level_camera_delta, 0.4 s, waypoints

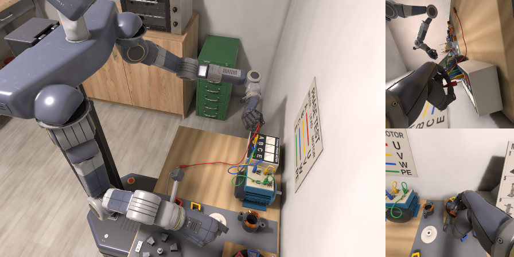R 71 733 304, 38 84 39, 83 -12 -55, 9, tips 17 30 106, 18 64 108, 6 44 74, -10 41 66, -21 39 60. L 290 798 721, 52 42 -75, 80 8 60, 1, tips 18 -35 106, 19 -57 108, 7 -45 62, -10 -43 55, -22 -42 51. Base. Camera 1743, 1 74 67, 100 -1 0

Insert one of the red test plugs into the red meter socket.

R500500500500500500501i500500500m500500499r500500499l500500499 L500511498500500500499t501491495i501508495m500500500r500500500l500500500 B500500500
